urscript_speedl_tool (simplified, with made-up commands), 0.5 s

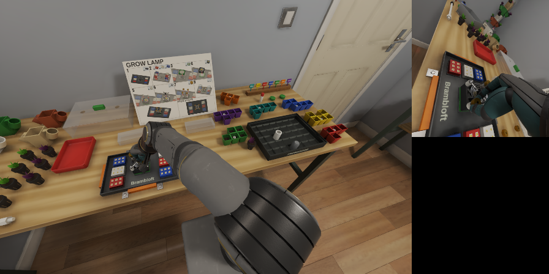R -225 477 307, 0 100 1, -91 0 42, 3, tips 13 28 104, 13 50 105, 5 37 53. Base. Camera 548, 0 74 67, 100 0 0

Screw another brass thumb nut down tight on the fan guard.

speedl(in_tool([-0.002, 0.001, 0.000, 0.00, 0.00, 0.39]), a=5)
rq_move(255)
set_thumb([0.000, 0.000, 0.000])
set_index([0.000, 0.000, 0.000])
set_middle([0.000, 0.000, 0.000])
set_base([0.000, 0.000, 0.000])
